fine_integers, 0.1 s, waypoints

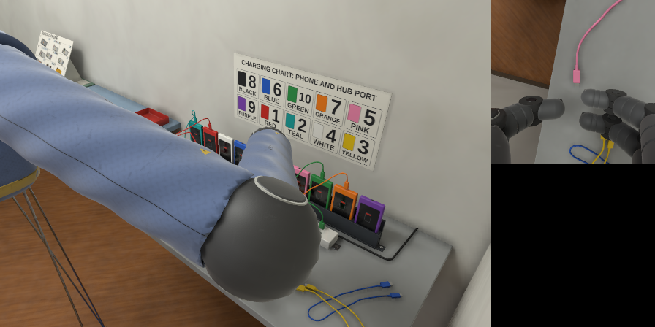R 490 -514 924, -4 -11 -99, 96 28 -7, 17, tips 0 -21 159, 15 18 160, -15 19 160. Base. Camera 39 -950 1661, 58 61 -54, 73 -69 1
48957,-51420,92380,18562,24901,-1803,1698,0,-2122,15868,1517,1802,16003,-1517,1851,16003,0,0,0

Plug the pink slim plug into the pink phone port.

48967,-51344,92419,18672,24831,-1687,1296,0,-1954,15845,1517,1877,15993,-1517,1726,15994,-9,-6,-9
